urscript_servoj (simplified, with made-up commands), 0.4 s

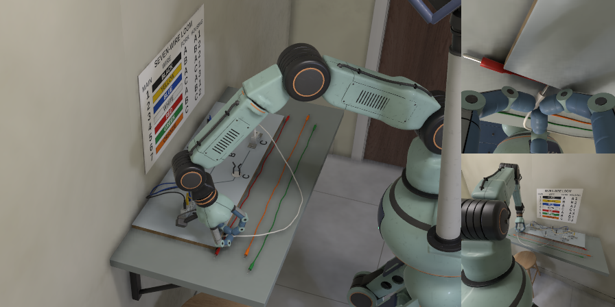R joints -29 53 79 -4 67 122, 401 241 15, -37 -22 -90, 5 -98 21, 4, tips 0 -12 132, 7 7 132, -7 6 132. Torso joints 274. Base. Camera -9 1444 1254, 26 -75 -61, -94 -34 2
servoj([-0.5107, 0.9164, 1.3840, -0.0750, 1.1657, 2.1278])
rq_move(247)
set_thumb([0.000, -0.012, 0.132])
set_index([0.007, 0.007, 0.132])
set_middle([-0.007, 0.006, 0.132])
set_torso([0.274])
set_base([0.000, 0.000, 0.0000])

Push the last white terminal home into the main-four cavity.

servoj([-0.5095, 0.8625, 1.4475, -0.0879, 1.0381, 2.1030])
rq_move(255)
set_thumb([0.000, -0.007, 0.130])
set_index([0.003, 0.002, 0.129])
set_middle([-0.003, 0.002, 0.128])
